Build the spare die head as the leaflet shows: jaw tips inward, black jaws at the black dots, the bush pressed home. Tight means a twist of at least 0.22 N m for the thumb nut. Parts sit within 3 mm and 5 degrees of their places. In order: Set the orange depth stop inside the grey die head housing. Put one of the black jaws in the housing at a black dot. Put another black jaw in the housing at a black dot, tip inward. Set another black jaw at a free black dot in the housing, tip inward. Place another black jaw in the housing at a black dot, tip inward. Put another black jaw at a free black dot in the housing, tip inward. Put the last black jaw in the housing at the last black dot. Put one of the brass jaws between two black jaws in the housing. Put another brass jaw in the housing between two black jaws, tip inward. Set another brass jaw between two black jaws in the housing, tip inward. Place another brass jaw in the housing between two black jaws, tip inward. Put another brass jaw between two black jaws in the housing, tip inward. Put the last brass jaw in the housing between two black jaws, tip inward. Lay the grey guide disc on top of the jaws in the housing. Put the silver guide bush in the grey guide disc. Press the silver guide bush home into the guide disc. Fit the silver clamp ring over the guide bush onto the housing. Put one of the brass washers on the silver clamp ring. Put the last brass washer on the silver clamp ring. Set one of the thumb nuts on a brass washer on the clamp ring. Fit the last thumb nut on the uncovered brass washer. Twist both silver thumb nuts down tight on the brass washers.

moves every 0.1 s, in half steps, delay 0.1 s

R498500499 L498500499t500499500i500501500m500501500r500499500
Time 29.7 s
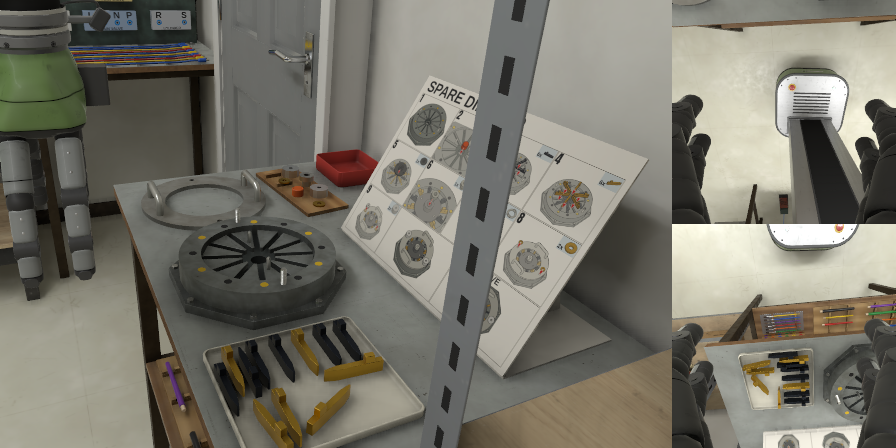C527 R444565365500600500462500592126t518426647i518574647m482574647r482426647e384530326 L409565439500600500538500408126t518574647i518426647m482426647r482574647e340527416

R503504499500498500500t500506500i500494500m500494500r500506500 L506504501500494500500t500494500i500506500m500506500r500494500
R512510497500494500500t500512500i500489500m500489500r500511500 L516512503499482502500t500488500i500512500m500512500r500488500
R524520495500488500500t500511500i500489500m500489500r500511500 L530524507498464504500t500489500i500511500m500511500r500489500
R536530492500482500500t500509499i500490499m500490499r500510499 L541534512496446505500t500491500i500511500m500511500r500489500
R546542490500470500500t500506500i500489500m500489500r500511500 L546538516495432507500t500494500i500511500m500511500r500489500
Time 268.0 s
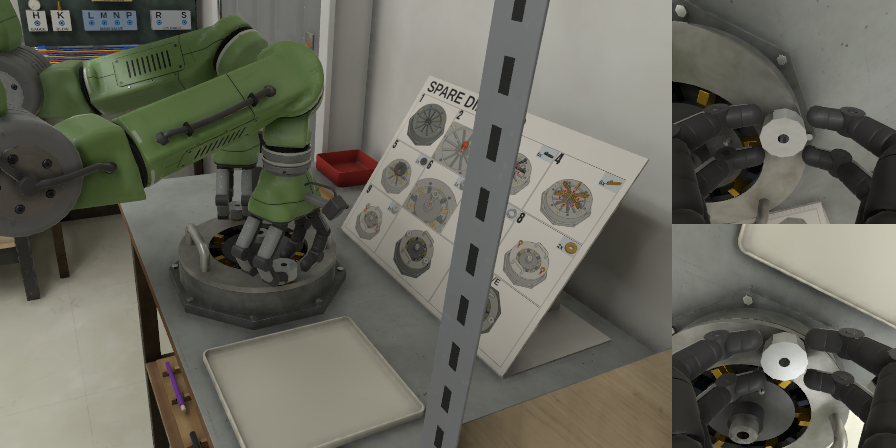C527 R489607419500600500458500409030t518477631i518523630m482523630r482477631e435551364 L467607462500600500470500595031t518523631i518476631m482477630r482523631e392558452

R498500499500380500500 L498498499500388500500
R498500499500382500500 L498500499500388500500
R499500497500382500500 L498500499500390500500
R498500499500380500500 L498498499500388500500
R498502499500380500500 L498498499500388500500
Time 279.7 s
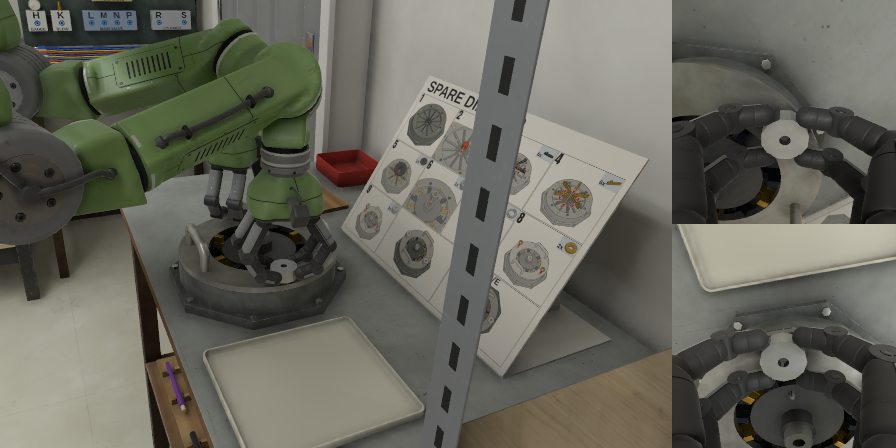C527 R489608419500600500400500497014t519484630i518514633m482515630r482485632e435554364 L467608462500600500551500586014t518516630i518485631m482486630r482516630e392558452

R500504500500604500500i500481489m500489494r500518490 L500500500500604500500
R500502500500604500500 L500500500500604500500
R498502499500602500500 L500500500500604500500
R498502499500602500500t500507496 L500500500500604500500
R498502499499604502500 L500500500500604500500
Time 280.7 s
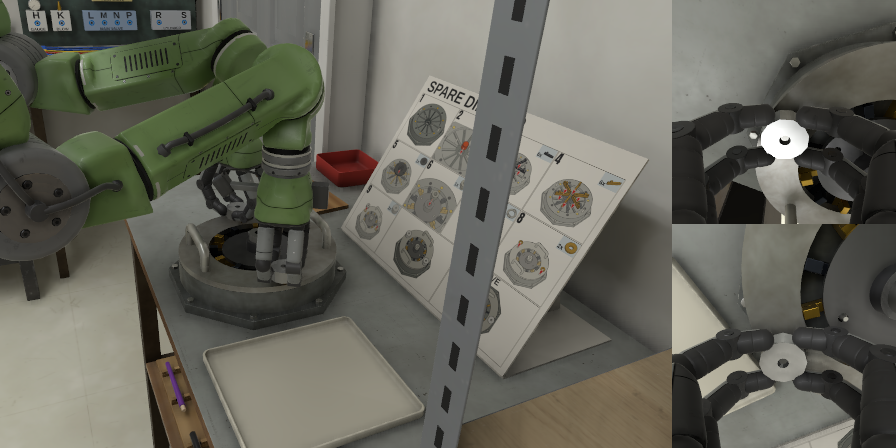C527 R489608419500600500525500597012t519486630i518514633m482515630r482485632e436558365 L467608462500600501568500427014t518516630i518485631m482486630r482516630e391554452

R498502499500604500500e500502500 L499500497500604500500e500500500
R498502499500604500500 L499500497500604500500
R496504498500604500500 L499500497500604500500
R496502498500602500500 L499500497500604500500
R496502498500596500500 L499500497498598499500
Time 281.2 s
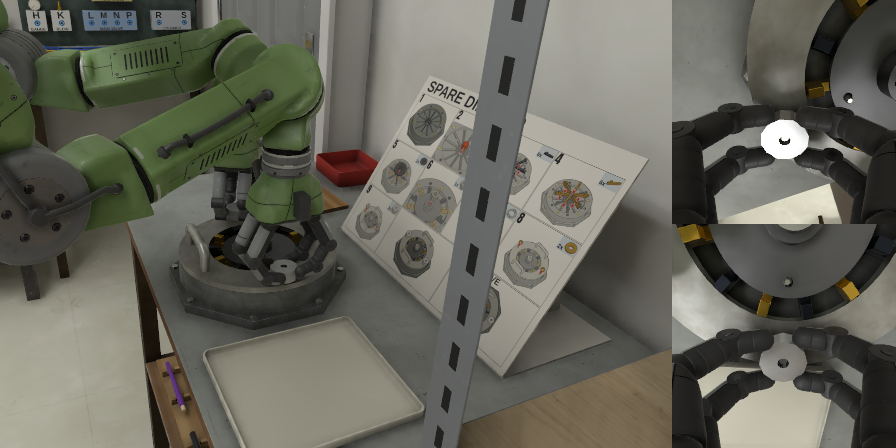C527 R489608419500600500597500526012t519486629i518514633m482515630r482485632e436559365 L467608462500600500469500405014t518516629i518485631m482486630r482516630e391552452

R498502499500560500500 L498500499498560499500
R498502499500522500500 L498500499500522500500
Lt500495498i500511494m500511494r500490495
Lt500497499i500509496m500509496r500491496
Rt500506497 Li500507497m500507497r500493497
R498502499500496500500t500503498i500487492m500493497r500513493 L496500498500496500500t500499500i500502499m500502499r500498499
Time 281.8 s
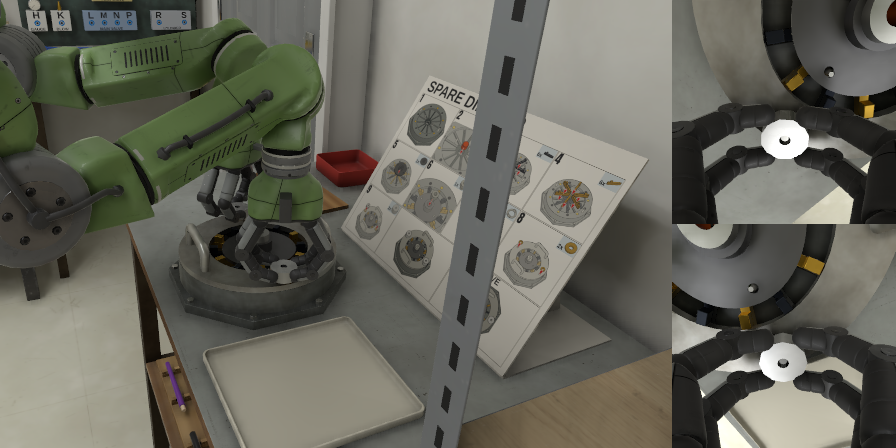C527 R489608419500600500600500507012t519486629i518514633m482515630r482485632e436559365 L467608462500600500452500412014t518516630i518486631m482486630r482516630e391552452

R496502498500494500500t500496501i500499496m500502500r500501497 L496500498500494500500t500501500i500499500m500499500r500501500
R496502498500492500500t500492501i500508497m500508501r500493498 L496500498500494500500t500502500
R498502499500488500500t500491501i500509497m500509501r500492498 L498500499500490500500t500503500i500498500m500498500r500503500
R498498499500472500500t499493501i500509499m500508501r500491500 L498496499500474500500t500503500i500497500m500497500r500503500
R498494499500452500500t499498500i500504500m500503500r500496500 L498494499500452500500t500505500i500492500m500493500r500506500
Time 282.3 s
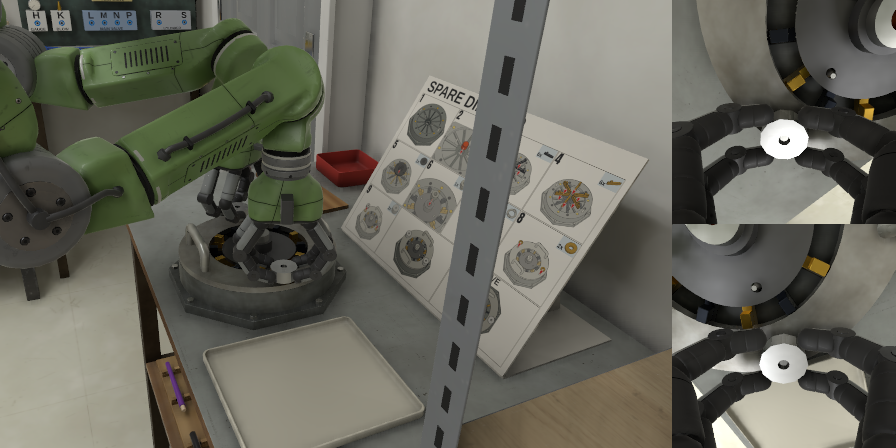C527 R489608419500600500598500520029t519477631i518522630m482523630r482478630e436559365 L467608462500600500463500407019t518519630i518483631m482484631r482518630e391552452

R498496499501424498500r500499500 L498496499500424500500m500493500
R498498499501402498500t500501500r500501500 L498498499500400500500m500495500r500503500
R498498499500392500500 L500498500500390500500t500501501i500499500
R498498499500388500500 L498500499500388500500
R500498500500388500500 L499500497500388500500
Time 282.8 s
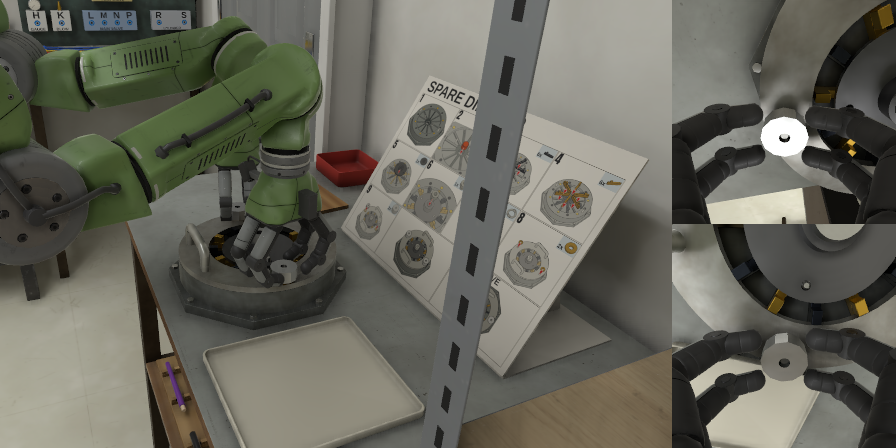C527 R489608419500600500547500588031t518477631i518524630m482523630r482477630e435558364 L467607462500600500549500413030t518523631i518477631m482477631r482523630e391554452

R498500499500390500500 L499500497502390501500
R498500499500390500500i500499501 L500498500502390501500
R498498499500390500500 L498498499500388500500
R498498499500388500500 L498498499500388500500
R498500499500388500500 L498500499500388500500
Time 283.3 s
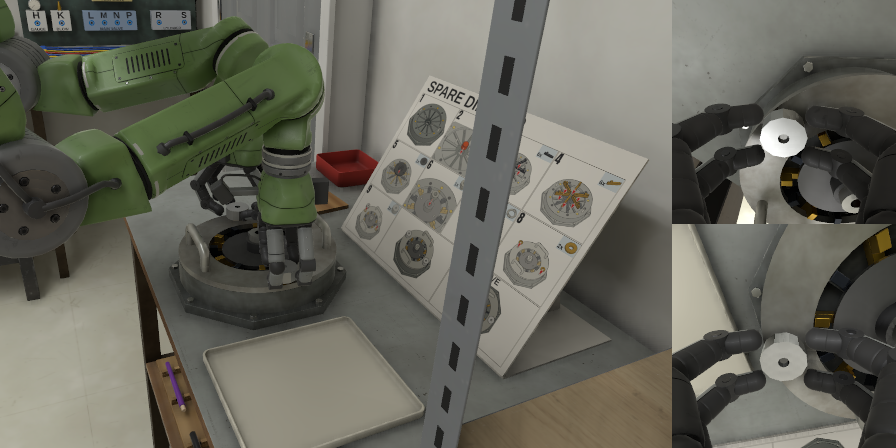C527 R489608419499600500456500590030t518477631i518523631m482523630r482477630e435556364 L467607462500600500599500489030t518523631i518477631m482477631r482523630e392556452

R498500499500390500500 L498500499500388500500
R498500499500390500500 L498498499500390500500
R498498499501390498500 L498498499500390500500
R498498499501390498500 L498500499500388500500
R498498499500390500500 L498500499500388500500
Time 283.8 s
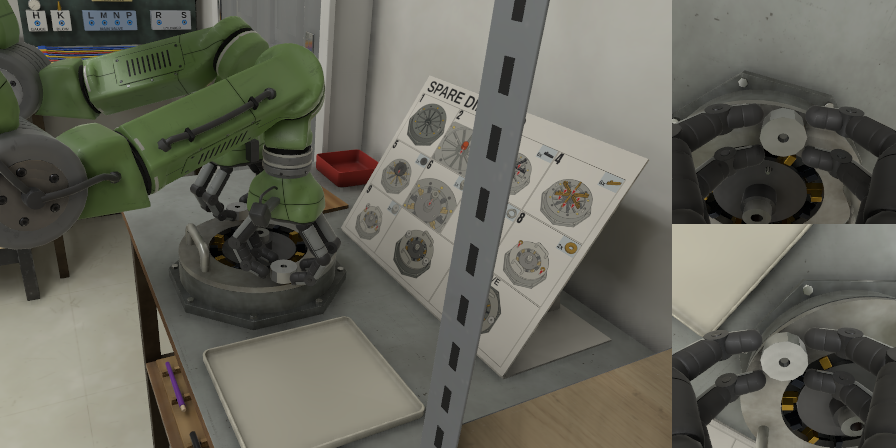C527 R489608418500600500400500507030t518477631i518523631m482523630r482477630e435554364 L467607462500600500559500580030t518523631i518477631m482477631r482523630e392558452

R498500499500390500500 L498498499500390500500
R498500499500388500500 L498498499500390500500
R498498499500388500500 L498500499500388500500
R498498499500390500500 L498500499500388500500
R498498499501390498500 L498500499500388500500
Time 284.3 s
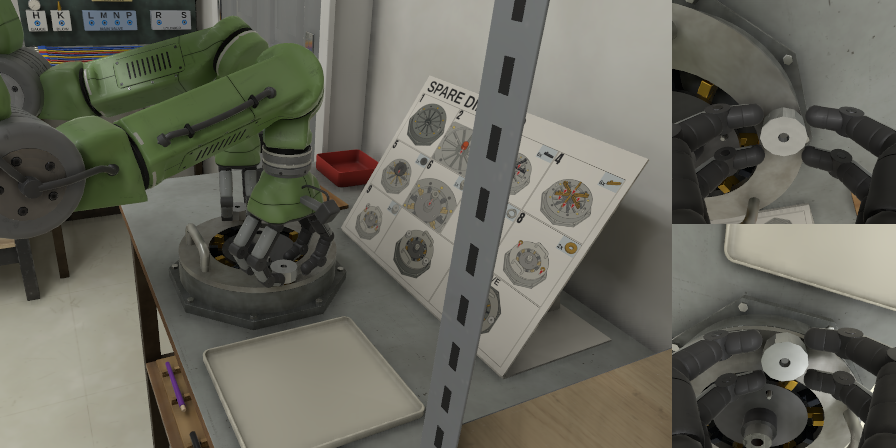C527 R489608419500600499444499417030t518477631i518523631m482523630r482477630e435551364 L467608462500600500460500592030t518523631i518477631m482477631r482523630e392559452

R496500498500390500500 L498498499500388500500
R498500499500390500500 L498498499500390500500
R498498499502390501500e498484499 L498498499500390500500
R498500499500390500500 L498500499500390500500
R498502499500390500500 L498502499500388500500
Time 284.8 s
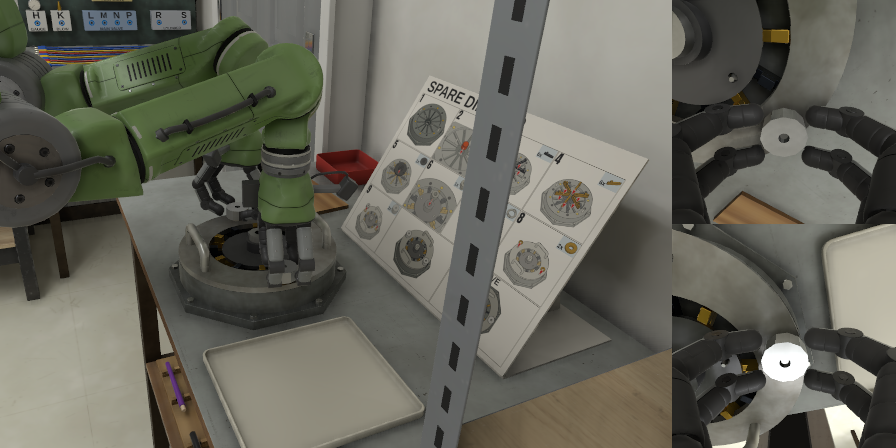C527 R489608419500600500542500409030t518477631i518523631m482523630r482477630e435548364 L467607462500600500401500511030t518523631i518477631m482477631r482523630e392560452

R498502499500388500500 L498504499500388500500
R499500497503388499500 L498502499500388500500
R498500499502398501500 L498500499500396500500
R498500499500436500500 L496498498500436500500
L498498499501478498500
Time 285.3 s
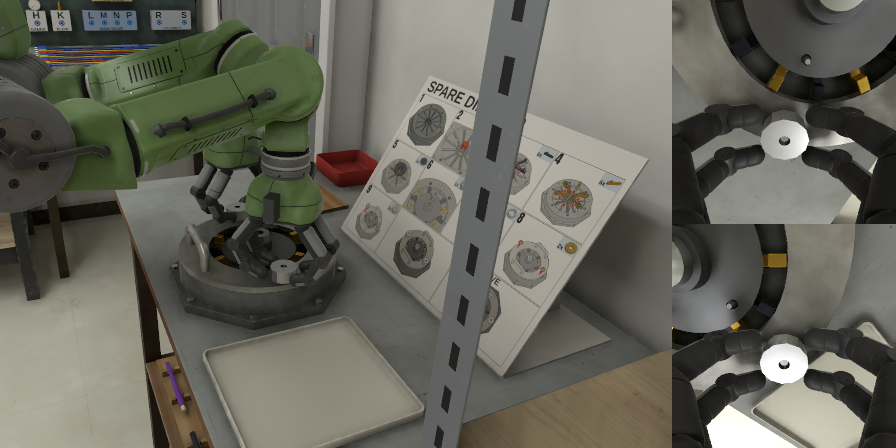C527 R489608419500600500599500487030t518477631i518523631m482523630r482477630e435546364 L467608462500600500438500422030t518523631i518477631m482477631r482523630e392560452

hold
R498498499500500500500 L498500499500500500500
hold
hold
R498498499500502500500t500502500i500497500m500498501r500502501 L498498499500502500500t500496500i500503500m500503500r500497500
R498498499500504500500t500505500i500495500m500496501r500505501 L498498499500506500500t500494500i500506500m500505500r500495500
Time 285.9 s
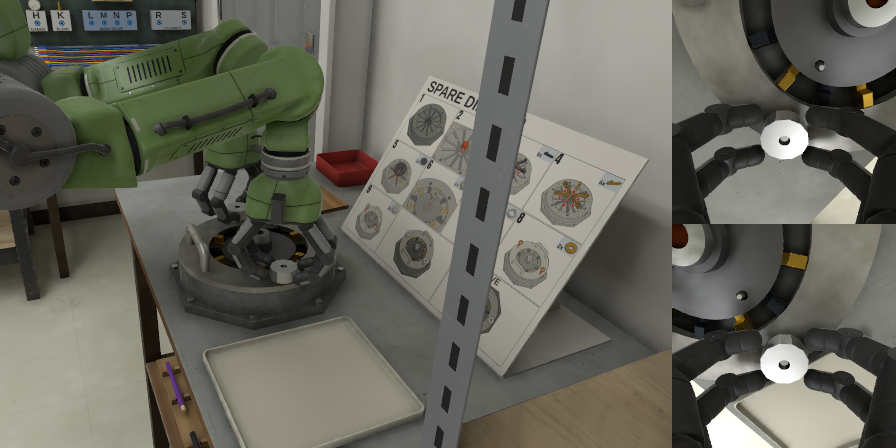C527 R489608419500600500599500489029t518478631i518522631m482523630r482477631e435546364 L467608462500600500439500421028t518522631i518478631m482478631r482522630e392560452

R500498500501506498500i500495500m500495500r500505500 L498498499500508500500m500505500
R498500499501512498500t500503500i500495500m500495500r500506500 L498500499500510500500t500497500i500506500m500505500r500495500
R498500499500528500500t500502500i500495500m500495500r500506500 L496500498500526500500t500498500i500506500m500505500r500495500
R498500499500546500500t500502500i500495500m500495500r500505500 L498498499500546500500t500498500i500506500m500505500r500500501
R498498499500568500500t500503500i500495500m500495500r500501500 L498500499500568500500t500497500i500500499m500500499r500501500
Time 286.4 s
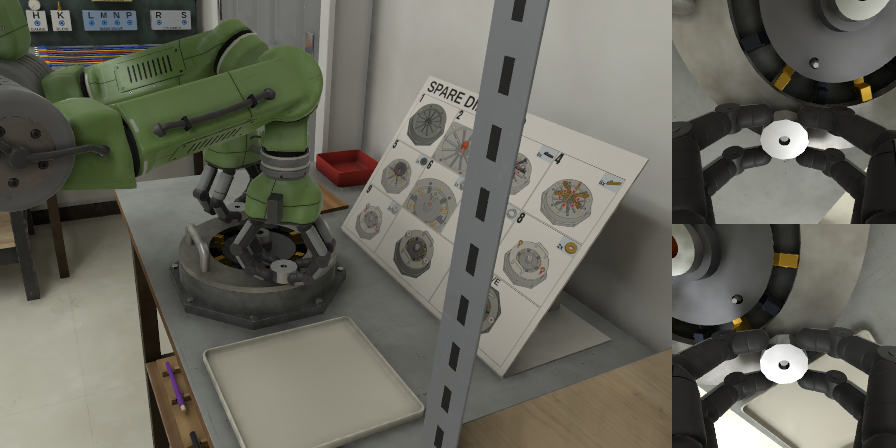C527 R489608419500600500596500473017t518483631i518515631m482517631r482484631e435546364 L467608462500600500427500432016t518516631i518484632m482484631r482517631e392560452

R497498501500584500500t500504500i500500499m500495500 L498500499500584500500t500496499m500499499
R497500501500592500500t500499500i500498499m500499500r500502499 L496500498500592500500t500496499
R497500501500590500500t500502498i500493497m500494497r500507497 L498500499500590500500t500496499
R498500499500576500500t500505496i500489494m500489493r500511494 L500500500500576500500t500496499
R498500499500560500500t500508496i500486492m500486492r500514492 L500498500500562500500
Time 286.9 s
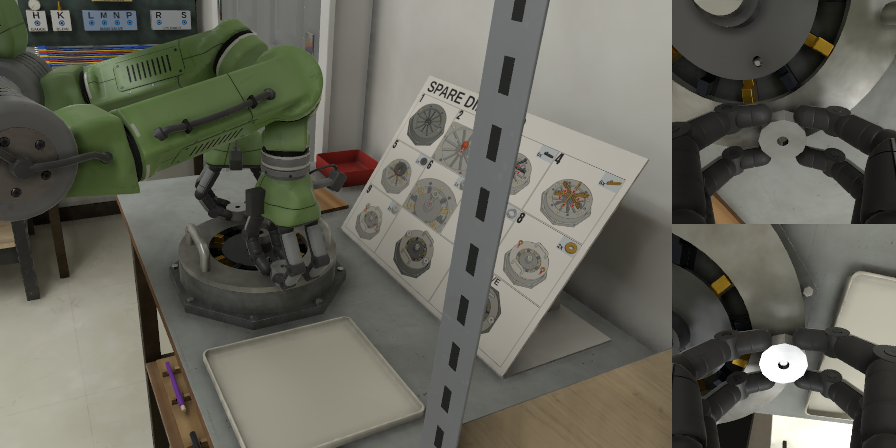C527 R489608418500600500549500413014t518484630i518514631m482515632r482485631e435548364 L467608462500600500400500503015t518514631i518483631m482483630r482518631e392560452

R497500501500552500500t500507496 L500498500500554500500
R497498501500552500500 L500500500501552498500t500496499
R497498501500550500500 L500500500501552498500
R497498501500550500500 L501498498500552500500t500500499i500502499r500499499
R497498501500552500500 L501498498500552500500t500497497i500506496m500506497r500494497
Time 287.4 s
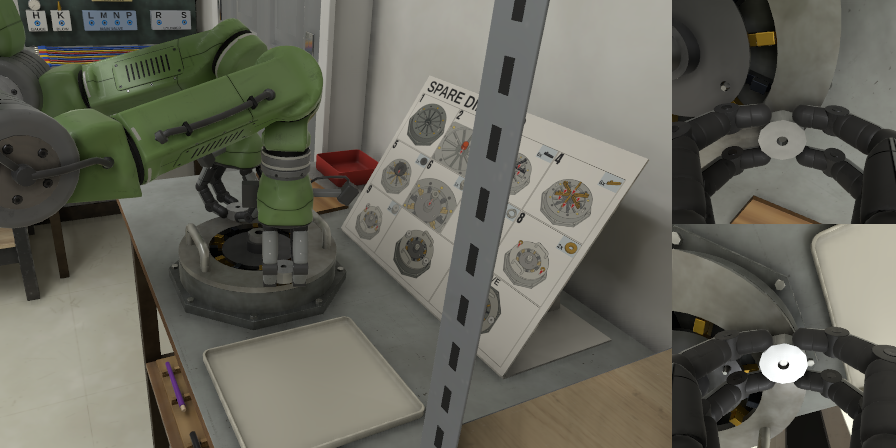C527 R489608418500600500497500400014t518485630i518514631m482515631r482485631e435550364 L467608462500600500417500556015t518514631i518483631m482483631r482518631e392559452

R497498501500552500500 L500500500500550500500t500494495i500511494m500510495r500489495
R498498499500550500500 L500498500500550500500t500492495i500512494m500512494r500487494
R500498500500550500500 L498498499500552500500m500512494
R499498502500550500500 L498498499500552500500t500493496i500509496m500510495r500490495
R500498500500552500500 L498498499500552500500t500494497i500508497m500509496r500492496
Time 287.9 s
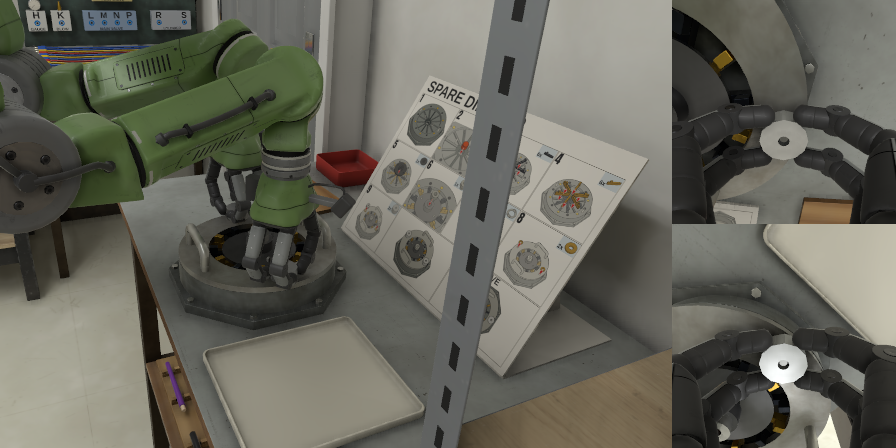C527 R489608418500600500455500411014t518485630i518514631m482515631r482485631e435551364 L467608462500600500448500586012t519514631i518486630m482483630r482516630e392559452

R500498500500552500500 L498498499500552500500
R500498500500550500500 L498498499500550500500
R500498500500550500500 L498498499500552500500
R500498500500552500500 L498498499500552500500
R500498500501552498500 L498498499500552500500
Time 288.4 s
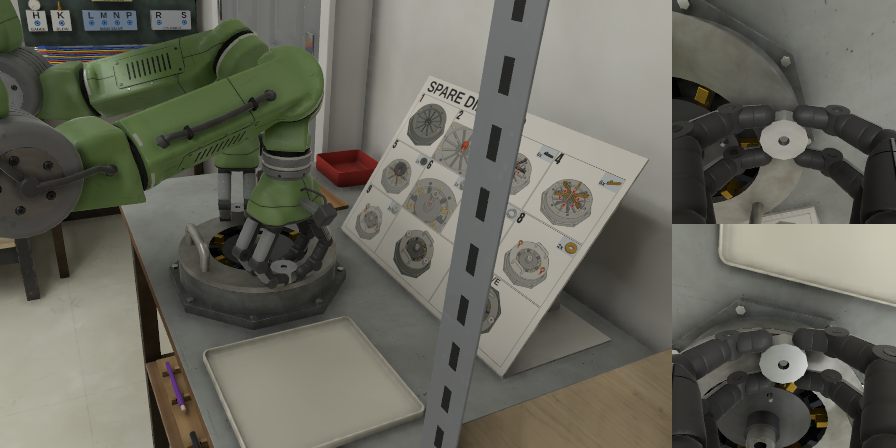C527 R489608418499600500419499442014t518485630i518514631m482515632r482485631e435552364 L467608462500600500495500600012t519514631i518486630m482484630r482516630e392558452

R500498500501550498500 L498498499500552500500
R500498500500550500500 L498498499500552500500
R500498500500552500500 L498498499501552498500
R500498500500552500500 L498498499501550498500
R500498500500552500500 L498498499500550500500
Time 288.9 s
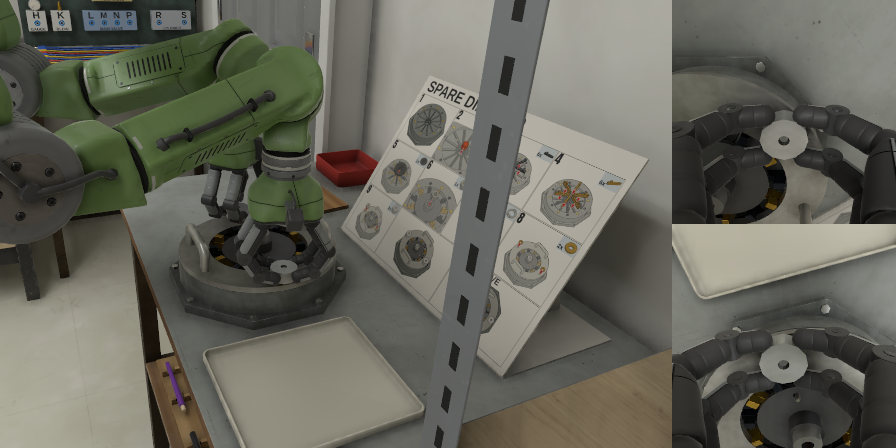C527 R489608419500600500401500486014t518485630i518514631m482515631r482485631e435554364 L467608462500600500542500591012t519514631i518486630m482484630r482516630e392557452

R500498500500550500500 L498498499500552500500t500493496i500509496m500510495r500490496
R500498500500550500500 L498498499500552500500t500492495i500511494m500511494r500489494
R500498500500552500500 L498498499500552500500t500491495i500512494m500512493r500488494
R500498500500550500500 L498498499500550500500
R500498500500538500500 L498498499500538500500m500512493r500488494
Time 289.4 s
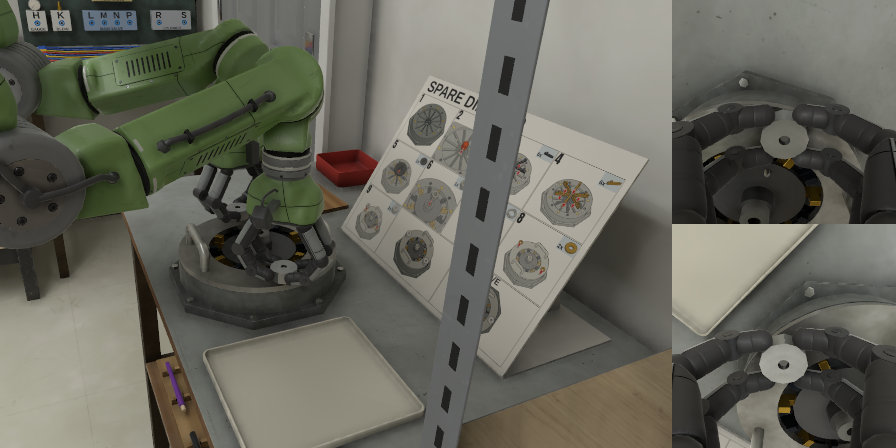C527 R489608419499600500406499533014t518485630i518514631m482515631r482485631e435555364 L467608462500600500579500561012t519513631i518485630m482485630r482515630e392557452

R498498499500526500500 L498498499498526499500
R498498499500520500500 L498498499498520499500
R500498500500518500500 L498498499500518500500e500504500
R498498499500496500500 L498498499500496500500
hold
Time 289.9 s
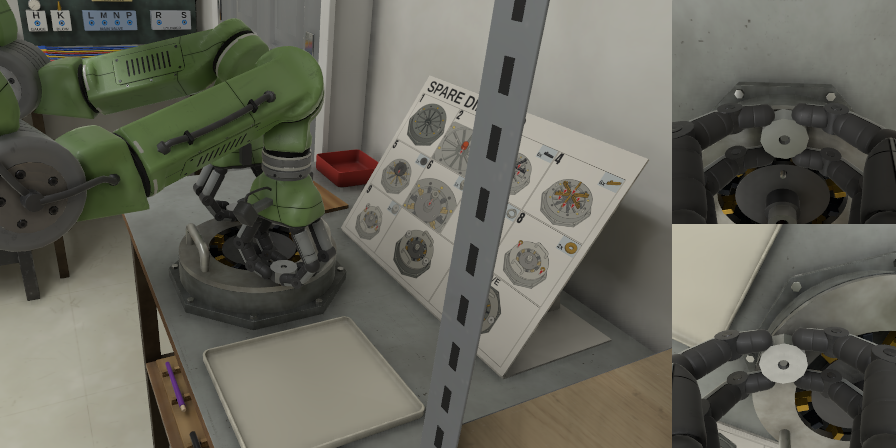C527 R489608419499600500414499551014t518484630i518514631m482515632r482485631e435555364 L467608462500600500590500544011t520513631i518485630m482485631r482515630e392557452

hold
hold
hold
L498500499501520498500t499494496i500509496m500509495r500492496
L500500500501540498500
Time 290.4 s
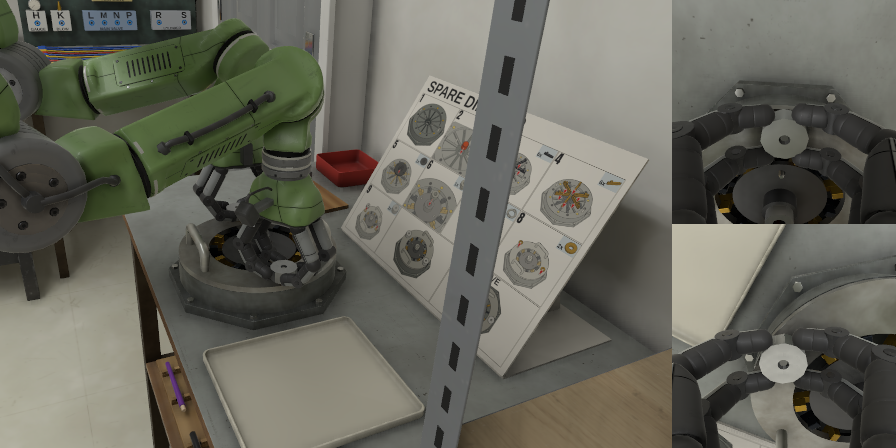C527 R489608419499600500412499547013t518485630i518514631m482514631r482485631e435555364 L467608462500600500592500539011t520513631i518485630m482485631r482514630e392557452

L500500500498548499500t499493496i500511495m500510495r500491495
L500500500498546499500t499492495i500512494m500511494r500489494
L500500500500536500500t499491495i500513494m500512493r500488494
R498500499 L498500499500488500500
Li500514493
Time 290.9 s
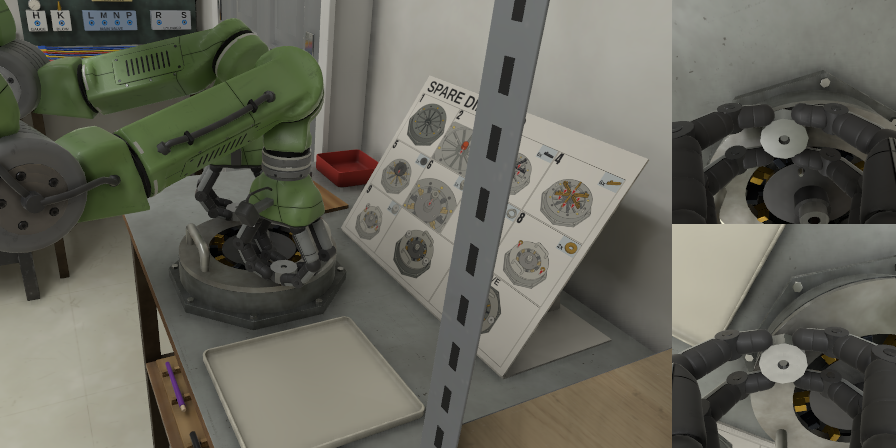C527 R489608419499600500412499547013t518485630i518514631m482514631r482485631e435555364 L467608462500600500597500524011t519513631i518485630m482485631r482514630e391556452

L498500499t499491494m500513492r500488493
hold
hold
R500500500500516500500 L500500500500516500500t499493496i500510496m500509495r500492496
R501500498499534497500 L500500500500534500500
R501498498499540497500 L500502500500540500500t499493495i500511495m500511494r500490495
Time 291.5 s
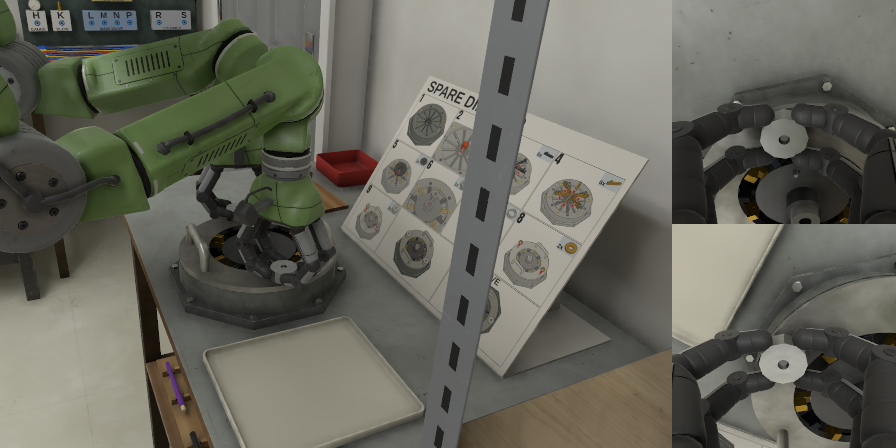C527 R489608419499600500416499554014t518484630i518514631m482515631r482485631e435556364 L467608462500600500599500517011t519512631i518485631m482485631r482514631e392556452

R501498498500540500500 L500502500500538500500t499492495i500513494m500512493r500489494
R501500498500528500500 L500502500500526500500t499491494i500514493m500513493r500488493
hold
hold
R501500498502516501500
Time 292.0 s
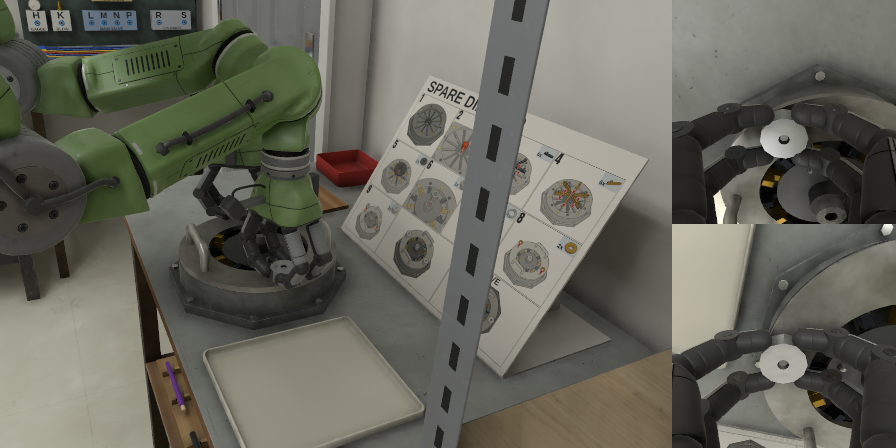C527 R489608419500600500429500570014t518484630i518514631m482515631r482485631e435556364 L467608462500600500600500496011t520512631i518485631m482485631r482514630e392556452

R501500498502526501500
R501498498500530500500
R501498498500530500500
R501500498500522500500
hold
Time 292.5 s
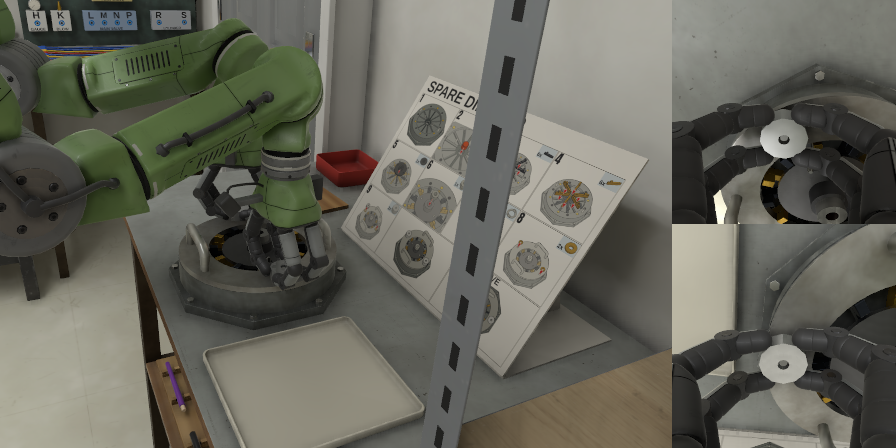C527 R489608419500600500444500583014t518484630i518514631m482515632r482485631e435556364 L467608462500600500600500495011t519512631i518485631m482485631r482514630e392556452

hold
L500500500500500500500
hold
hold
hold
hold
